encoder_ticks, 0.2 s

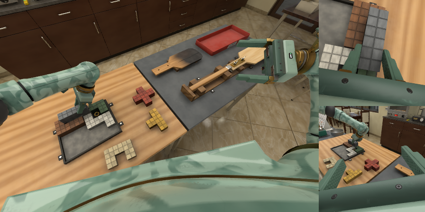R joints -6 42 37 118 -84 93 -96, 367 -322 339, 42 90 -12, 89 -38 27, 110. L joints 77 29 -97 73 116 -137 31, 481 314 77, -23 60 -77, 93 37 1, 40. Torso joints 375. Base. Camera 120 -14 576, 50 -10 -86, -20 -98 0
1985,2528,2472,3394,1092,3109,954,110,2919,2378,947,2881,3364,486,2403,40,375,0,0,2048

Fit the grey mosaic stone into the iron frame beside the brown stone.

1985,2528,2473,3394,1092,3109,953,110,2912,2372,948,2869,3353,490,2396,25,375,0,0,2048
